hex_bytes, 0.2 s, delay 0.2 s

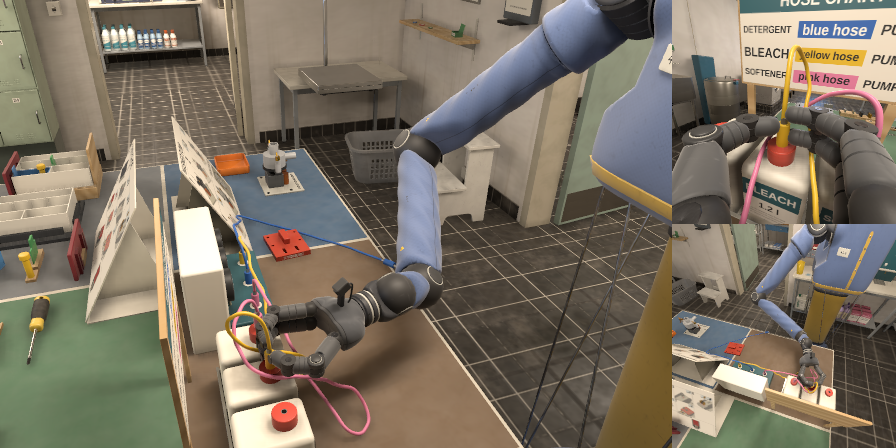R -110 583 615, -82 0 -58, -58 -2 82, 7, tips 0 -16 158, 15 10 161, -15 15 160. Base. Camera 764, 0 49 87, 100 0 0

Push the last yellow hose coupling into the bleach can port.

800800800800800800C148007FB7F68008047F68008307F5800800800
